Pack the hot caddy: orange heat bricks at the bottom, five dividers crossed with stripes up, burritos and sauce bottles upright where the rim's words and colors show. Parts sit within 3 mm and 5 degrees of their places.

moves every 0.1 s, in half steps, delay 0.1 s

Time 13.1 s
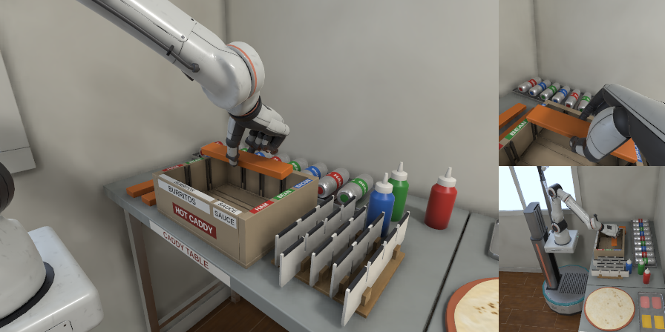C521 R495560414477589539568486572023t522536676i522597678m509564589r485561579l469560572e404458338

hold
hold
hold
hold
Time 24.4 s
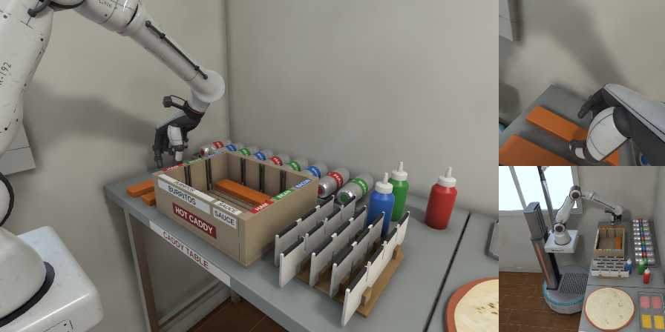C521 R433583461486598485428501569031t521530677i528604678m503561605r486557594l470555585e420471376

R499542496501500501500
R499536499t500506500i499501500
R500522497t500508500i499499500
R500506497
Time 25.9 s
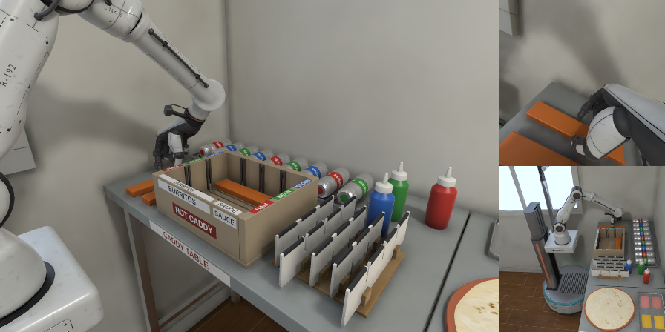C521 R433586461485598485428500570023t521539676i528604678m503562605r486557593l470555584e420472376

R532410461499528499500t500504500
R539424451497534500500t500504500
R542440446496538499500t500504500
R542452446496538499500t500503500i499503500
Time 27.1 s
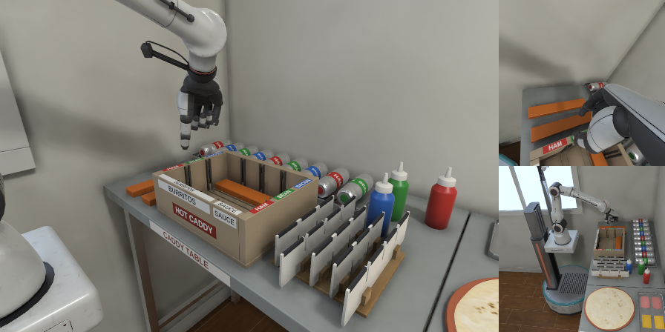C521 R457554431479597494497506600016t521550677i527611678m503562605r486557594l470555585e400457341

R542490446494536500500t500503500
R542492448494536500500t500503500i499502500
R542496448494536500500t500503500
R543500447494538500500t500503500
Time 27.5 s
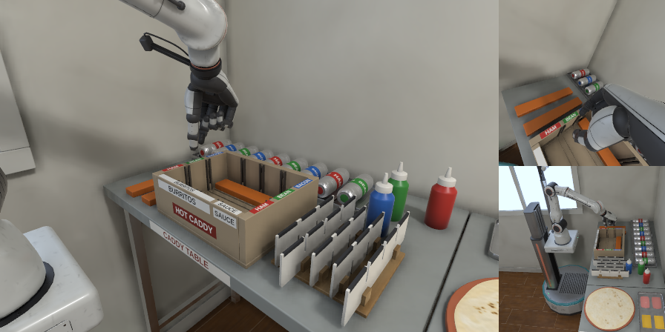C521 R466552420477597498525509596013t522553677i526614678m503562605r486557594l470555585e394457335

R540506447494538500500t500503500i499501500
R542508448496536499500t500503500
R542516448494536500500t500503500
R540524450494536500500t500501499i499498500
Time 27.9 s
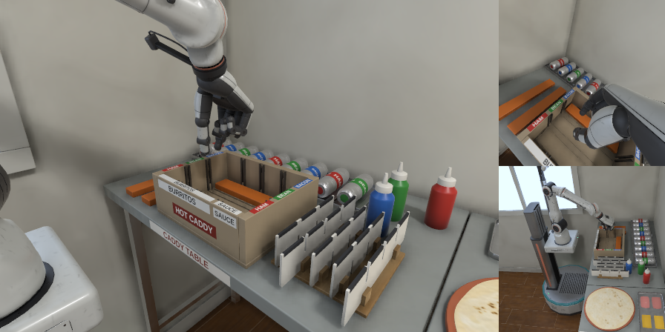C521 R475553409476597502552511585010t522557677i526615678m503562605r486557594l470555585e389457333

R530536462497526500500t501510496i500487499m500500497r500500497l500500498
R520540475497516500500t499500500i499499500m501500500r500500499l500500501
R510528487497508500500i499497500m500500501r500500501l500500501
Rt499496502i498497500
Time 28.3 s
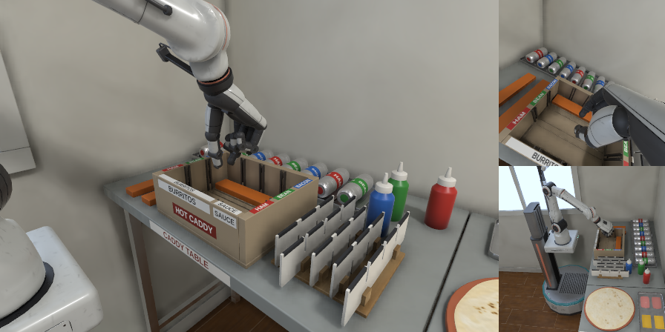C521 R482559401475597505568514572000t522563675i526609678m503561603r486557592l470555584e389457334

Ri499496500m500501501
Ri499496500
R499500499i499496500
hold
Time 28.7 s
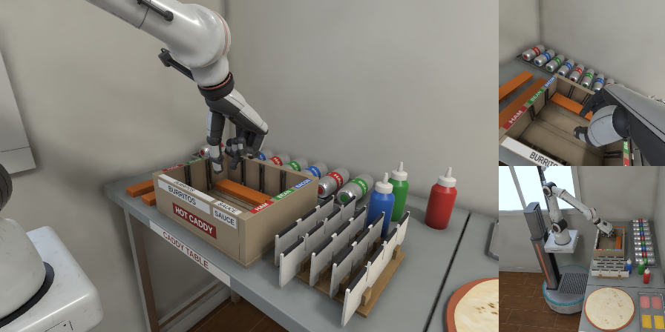C521 R482561400475597505569514571005t521559677i525610678m503561604r486557594l470555585e389457334

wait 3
Rt500498500
Rt501506498i500493499m500501500r500500498l501500499
Rt502516494i501482497m501500497r500500496l501500496
Rt503525489i502473494m501499495r500500496
Rt499494502i498501500m500501503r500500502l500500501
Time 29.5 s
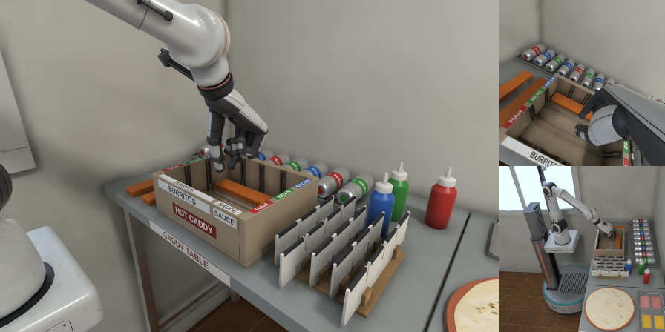C521 R482561400475597505569514571000t523570673i526600677m504561602r486557591l470555583e389457334

Ri497505502
Ri497505502m500502505
Ri498500501
Ri498498500
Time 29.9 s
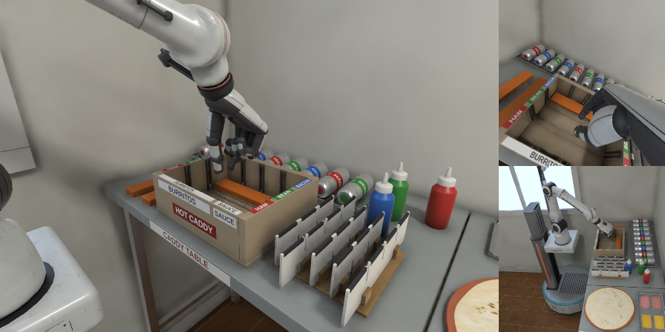C521 R482561400475597505569514571000t521560676i525603678m504561604r486557594l470555585e389457334

hold
Rm499501502
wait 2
Ri499497500
Rt501503499i500496499m499502501r500500499
Rt502513495i501486497m499501498r500500496l501501497
Rt500500501i499497500m499501501r499500500l501500500
Rt499496502r500500501l500500501
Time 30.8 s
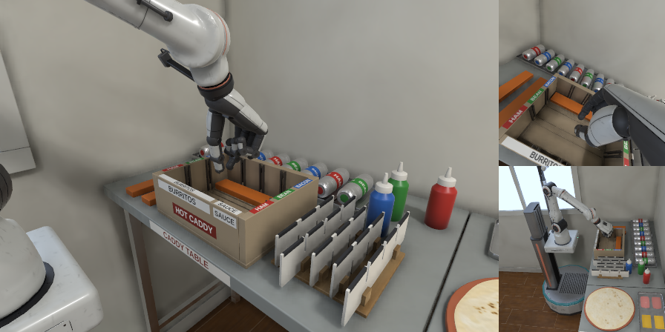C521 R482561400475597505569514571000t523567674i527597677m503560602r486557592l470556583e389457334

Ri498501501
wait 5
Rt501501499i499500499m499502502
Rt501511496i500489498m499502499r500500498l501500498
Rt500499500i499500500m499502502r500500501l501500500
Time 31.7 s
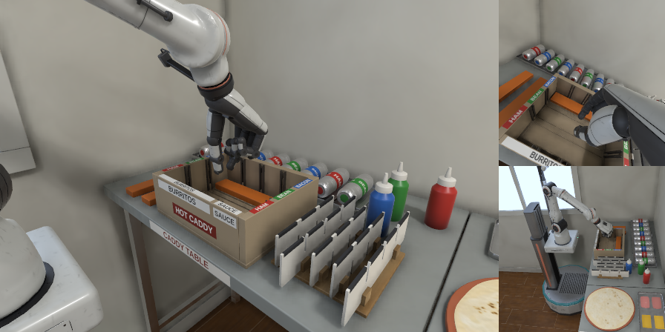C521 R482561400475597505569514571000t522561676i527602678m503561604r486557594l470556585e389457334

Ri498500500r500500501
Ri498500500r500500501
Ri498498500
Ri498498500
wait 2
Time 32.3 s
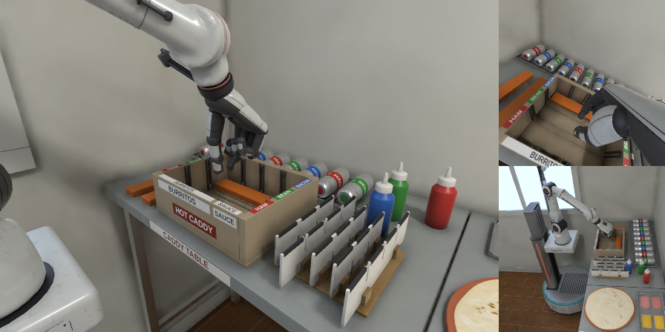C521 R482561400475597505569514571001t521560677i527603679m503561604r486557594l470556585e389457334

Rm499501502
Rt501505498i500495499m499501501r500500499l500500499
Rt502515494i501485496m499501497r500500496l500500497
Rt503524490i502476494m499499495l501500496
Ri501479494m500499495r500500496l501501496
Rm500500495r500500496l501501496
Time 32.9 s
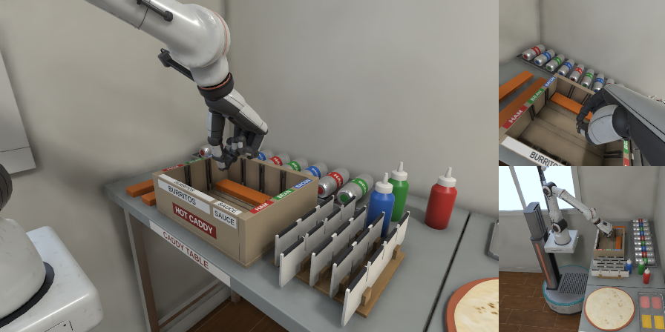C521 R482561400475597505569514571000t523575671i530589675m502560600r486557590l470556581e389457334

Rt500504498i499495498m500500495r500501496l501501497
Rt500497501i498502501m500500495r500501496l501501497
Rt499489504i497510502m500500495r500501496l500501497
Rt499488504i498511502r500501496l500501497
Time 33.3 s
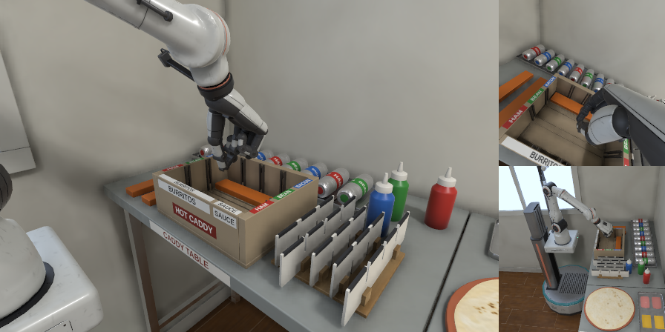C521 R482561400475597505569514571000t522573671i529591676m502560594r486558585l470558577e389457334

Rt499495502i498504501m500502499r499502498
Rt501511496i500489498m499503501l501500500
Rt503522491i501477494m499503500l501500500
Ri500481495m500502498r500501498l500500499
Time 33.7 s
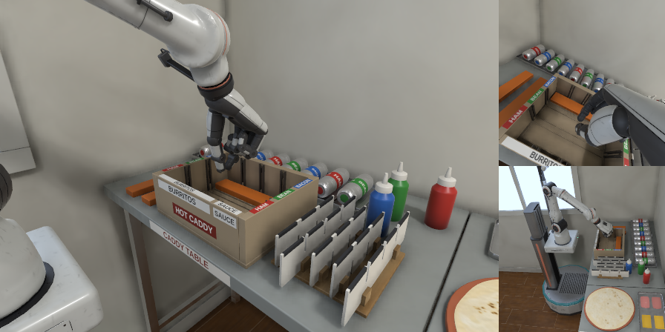C521 R482561400475597505569514571000t522571672i527591676m502562593r485560583l469558575e389457334

Rt499485505i496507502m500499513r501497511l501497510
Ri496507503l501497510
Ri497505502
Ri498498500m499502506
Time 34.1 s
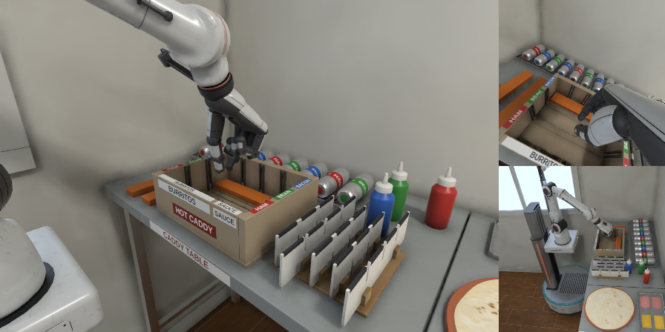C521 R482561400475597505569514571000t522561676i525600679m502559601r486556593l470555584e389457334

Rt501486500i500492499m498501502
Rt500477501i500497500
Rt501482500i499504499r499500500
Rt499476500i500510500m499502503
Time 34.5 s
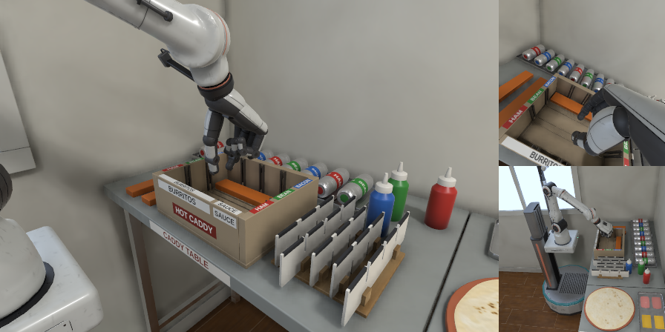C521 R482561400475597505569514571015t522543677i527600679m501559602r486557594l470555585e389457334

Rt499478500i500514500m500501502
Rt499477500i500515500
Rt500481500i499516500m500501501
Rt500483500i498516500m500501501
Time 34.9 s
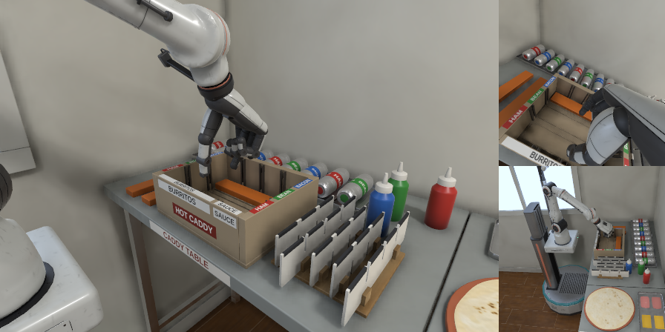C521 R482561400475597505569514571051t521517677i527617679m501560603r485557594l470556585e389457334

Rt500483500i496516500m500501501
Rt500483500i498517499m500501501r499500500
Rt501486500i498515498m500501501
Rt501488499i499510498
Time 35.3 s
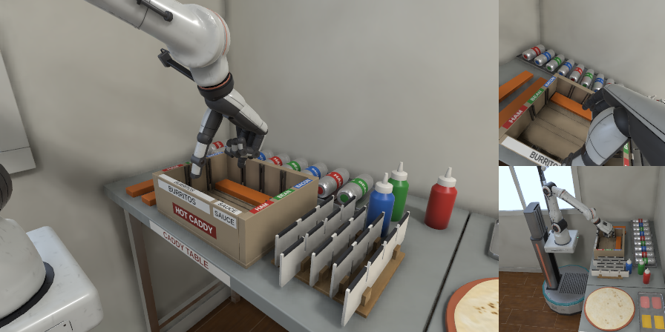C521 R482561400475597505569514571086t521494677i524641678m501561604r485557594l470556585e389457334

Rt500493498i498505498m500501501
R499498501t499503500i498500500m501501501
R491498511501492499500t499512501i498494502
R481496524503482500500t500516501i499489501
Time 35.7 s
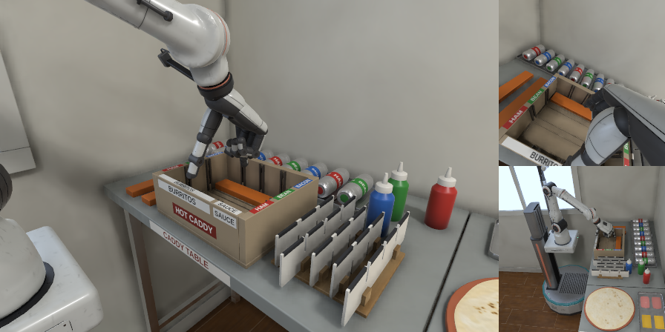C521 R482561401475597505568514572094t521489676i523648677m502561604r484557594l469555585e389457334

R471494536504474501500t500513500i499489501
R464492543506468503500t500511500i499489500
R462494547506466503500t500512500i499490500
R461494549504466504500t500515500i499488500
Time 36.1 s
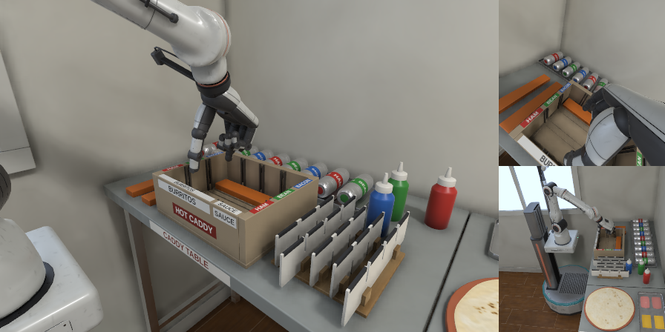C521 R475559409474597502552512585070t521507677i522633678m502562605r484557594l469555585e392457334

R461494549506466506500t500512500i499489500m501500500
R461496549506464506500t500510500i499489500
R461498549506464506500t500508500i499489500
R461500549507466507500t500508500i499489500
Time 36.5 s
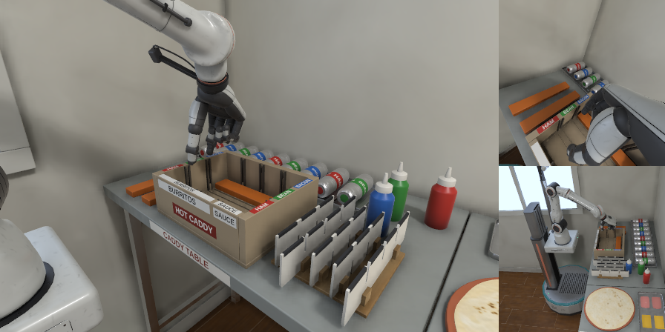C521 R467559419472596497527511596048t521522677i522620678m503561605r484557594l469555585e397457338

R461500549507466507500t500506500i499489500
R461500549506466506500t500502500i499489500
R460502550504464507500t500502500i499489500
R460504550504464507500t500504499i500494500m501502501r500501499l501500499
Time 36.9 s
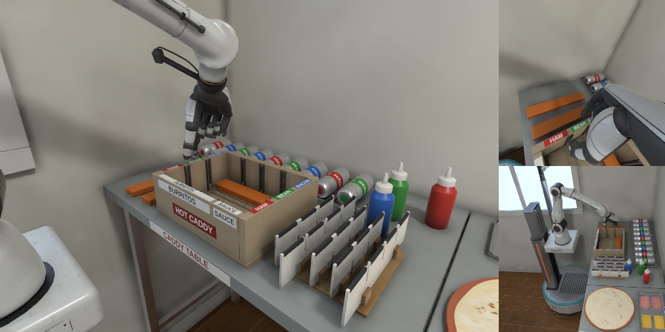C521 R458559430470595492501508600037t521528677i522613678m503560603r484557594l469555585e404458343

R461506549504466507500t500500499i500499500m501502503r500501500l501500500
R461508549504466507500t500499500i499495500
R461510549503466509500t500499501i499496500
R460514550503466509500
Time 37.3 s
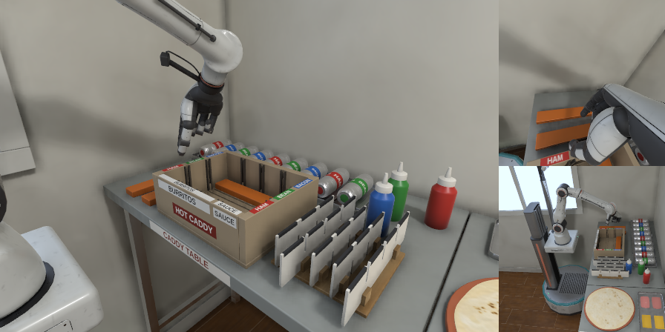C521 R450560441468594486474506596036t521529676i522613678m504560604r485557594l469556585e412461352

R461518549501466507500
R460520547501466507500
R460528547501466507500
R460536547501466507500
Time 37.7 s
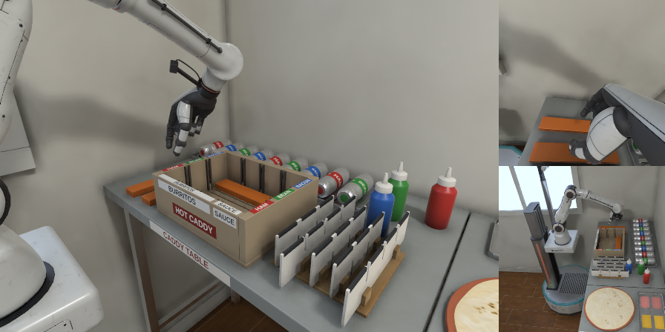C521 R441565452469592477449504586036t521530677i522613678m504560604r485557594l469556585e419466365

R461552546501468507500
R464566543501470507500i499500500
R475568529501480504500t501510498i500490499m501502500r500500498l501500498
R487560513501490501500t500500499i499498500m501502502r501500500l501500500
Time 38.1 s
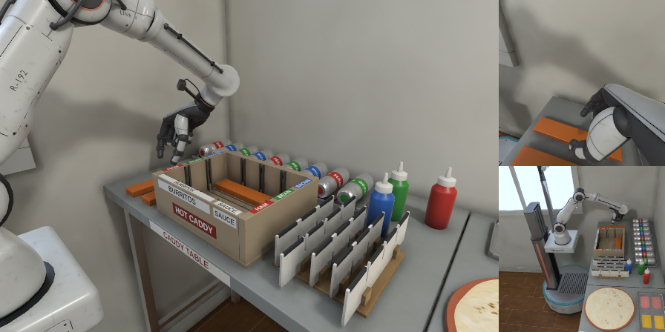C521 R433577461471591470430501571036t521530677i522614678m504560604r485557594l469556585e425476381

R497534500t500498500i499496500r500500501
R500510497i499496500r500500501
Ri499495500m500501502
Rt500499500
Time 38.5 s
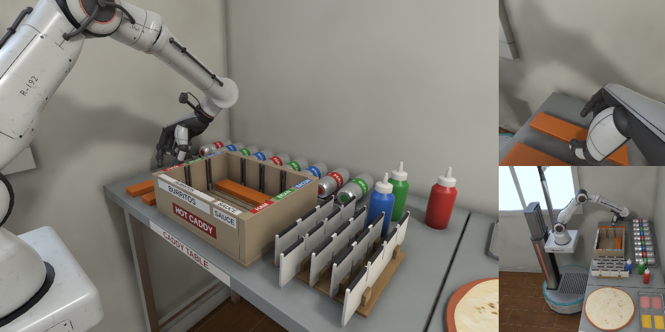C521 R432584462471591469428501569035t521530677i522612678m505561604r485557594l470556585e427481386

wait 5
Ri499500500m501501501
Rt500510499i500490499m501501499r500500498l501500498
Rt501520496i501479497m501501497r500500496l501500496
Rt502527494i502471495m500500495r500500496
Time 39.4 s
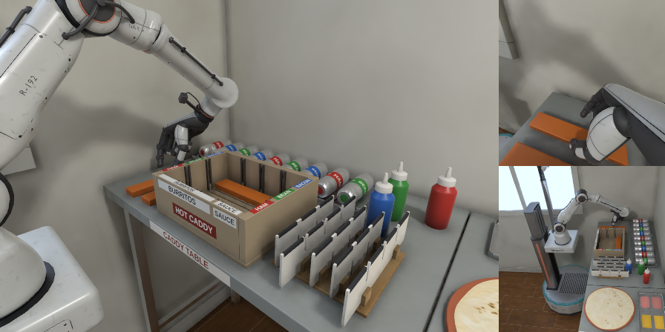C521 R432584462471591470428501569028t521535676i522608678m506561603r485557593l470556584e427480385

Rt500490502i499501501m500501504r500500502l500500502
R500488497t499481504i498509502m498501505l500500503
R500470497m498501504
R500466497m498501502
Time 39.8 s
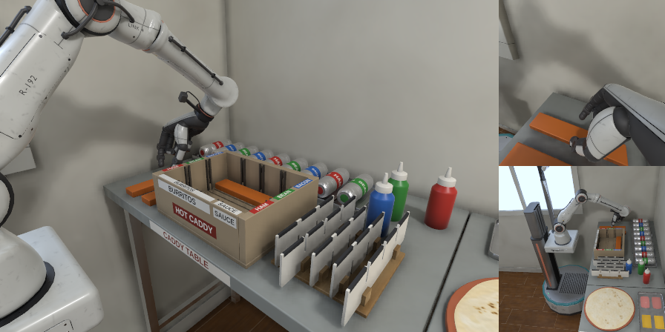C521 R432582462471591469428501569028t522533677i523604678m505560603r485557594l469556584e426480385

R500480497
hold
hold
hold
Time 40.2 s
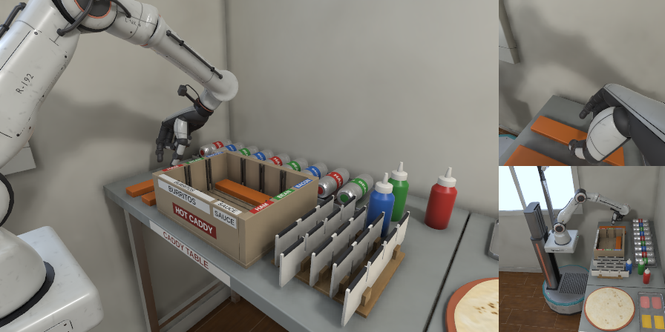C521 R433579462471591470428501569032t521529677i523606678m504560604r485557594l469556584e426479384

Rt500499500i499500500m498502502
Rt500489502i500509502m498502516r499500504l501499502
Rt500476502i502527502m500518547r498503537l503495518
Rt500463499i503531500m503555567r496531569l499513553
Rt501471498i504525497m499584556r497579569l491556565
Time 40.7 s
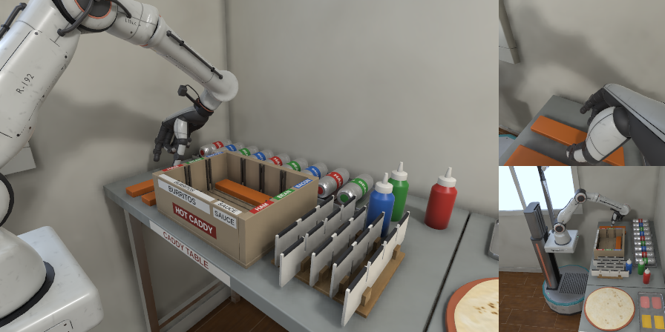C521 R433579462471591470428501569064t521512679i525628681m507566638r483555619l471551597e426479384

Rt500479496i505516496m497568524r498580539l487586541
Ri503507498m499532505l493570508
Rm500512499r501520498l499538491
Ri500503499r500513498l501514494
